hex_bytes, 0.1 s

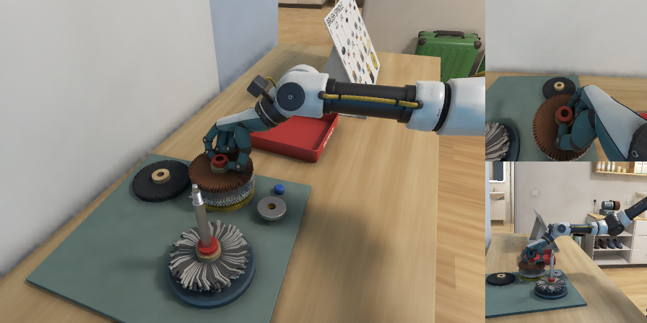R -71 392 485, -37 82 -43, -75 0 66, 21, tips 17 21 107, 17 70 108, 6 45 63, -11 43 56, -22 42 51. Base. Camera 1250, -4 62 78, 100 6 0

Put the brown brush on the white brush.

800800800800800800CD67FA7878267ED87A826800800800800800800800800800800800800
